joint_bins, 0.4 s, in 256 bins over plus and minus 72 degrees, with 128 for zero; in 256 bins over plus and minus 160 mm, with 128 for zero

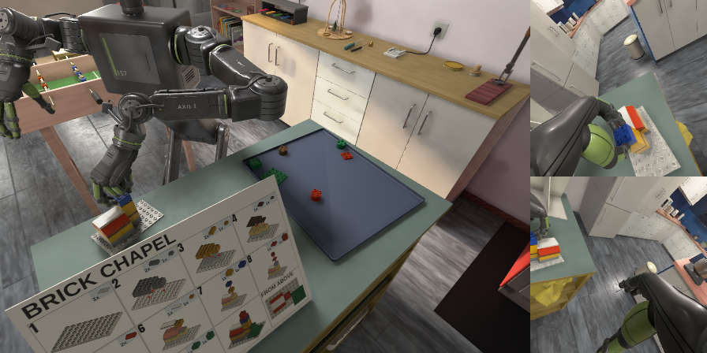R joints 110 47 -87 137 -105 92 -91, 379 -130 226, 0 0 -100, 100 0 0, 96, tips 15 -12 123, 21 106 124, 4 106 125, -13 107 122, -28 104 102. L joints 82 52 -84 120 59 -65 50, 473 139 116, 0 -2 -100, -92 39 -1, 26, tips 15 -26 124, 24 -67 125, 6 -68 124, -10 -43 56, -22 -42 51. Torso joints 419. Base. Camera 859 588 626, -71 -16 -69, -22 98 1

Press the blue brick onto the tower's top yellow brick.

128 128 128 127 128 128 128 255 128 128 128 128 128 128 128 128 128 128 128 128 128 128 128 125 128 127 127 125 130 128 29 130 113 119 127 136 125 128 136 124 128 128 129 128 128 128 128 128 128 128
